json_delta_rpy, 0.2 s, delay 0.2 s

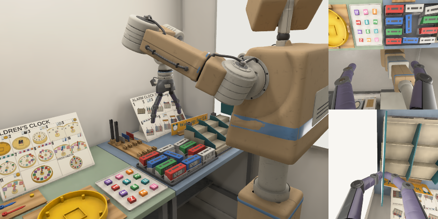R 498 -556 218, 28 -11 -95, -1 99 -11, 0, tips 0 -7 145, 0 7 146. L 368 179 338, 0 0 -100, 0 -100 0, 126, tips 0 75 146, 0 -74 147. Base. Camera -290 821 636, 69 -66 -29, -70 -72 -3

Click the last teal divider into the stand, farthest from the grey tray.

{"right": {"position": {"x": 1.6, "y": -1.3, "z": -3.8}, "rotation": {"roll": 0.8, "pitch": 0.0, "yaw": 0.0}}}
